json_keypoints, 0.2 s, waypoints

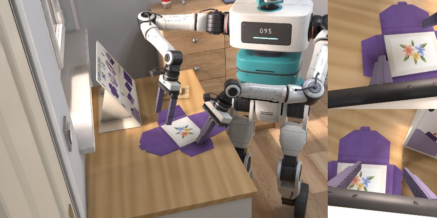R 425 -375 61, 30 -17 -94, -72 -68 -11, 120. L 498 -190 18, 28 -46 -84, -67 -72 18, 0. Base. Camera 1782 283 1064, -76 -36 -54, -37 92 -10
{"right": {"points": [388.4, -354.9, 173.4, 475.2, -327.2, 68.6, 374.1, -422.5, 52.9]}, "left": {"points": [464.7, -134.6, 119.0, 491.0, -197.2, 19.6, 504.4, -182.8, 16.1]}, "base": [0.0, 0.0, 0.000]}

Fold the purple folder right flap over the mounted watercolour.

{"right": {"points": [382.7, -354.6, 164.0, 476.8, -313.1, 70.7, 385.0, -413.2, 38.1]}, "left": {"points": [464.4, -134.6, 111.5, 489.3, -196.0, 11.0, 502.6, -181.6, 7.4]}}
